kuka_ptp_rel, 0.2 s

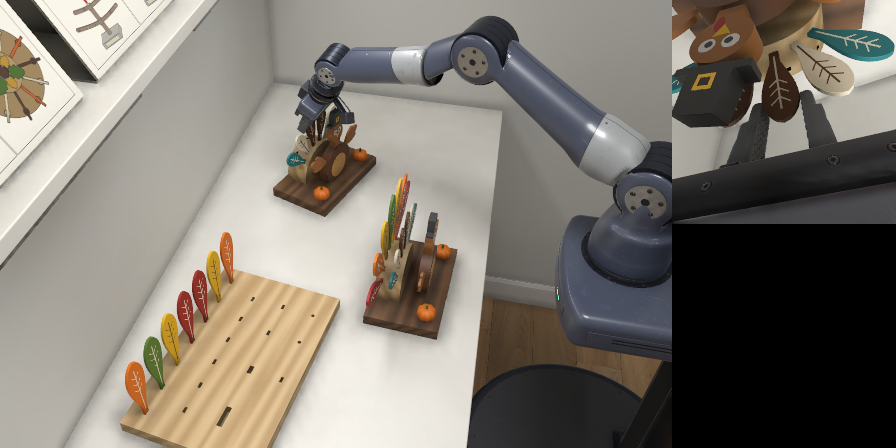R joints 21 71 36 -12 46 2, 747 -300 175, 37 -30 -88, 34 93 -17, 33. Torso joints 577. Base. Camera 383 1001 1096, 16 -72 -68, -98 -22 0

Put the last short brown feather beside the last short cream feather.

PTP_REL {A1 0.01, A2 -0.14, A3 0.02, A4 0.01, A5 0.06, A6 -0.03}
GRIP(47.9)
